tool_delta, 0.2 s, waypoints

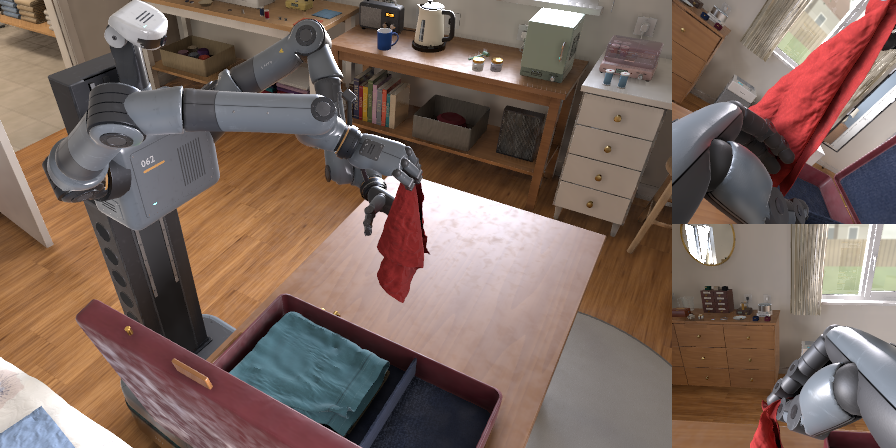R 143 610 937, 59 74 31, 67 -25 -70, 0, tips 14 44 122, 24 50 125, 6 51 127, -13 48 121. L 86 791 973, -35 22 -91, -93 0 36, 37, tips 17 -20 124, 26 -73 125, 6 -74 125, -15 -74 121. Base. Camera 1054, -1 62 79, 100 2 0

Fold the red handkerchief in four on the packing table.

R498500498496497506500t508529484i498479489m500486492r500501500 L500504500500500500501t500500500i500500500m500500500r500500500 B500500501
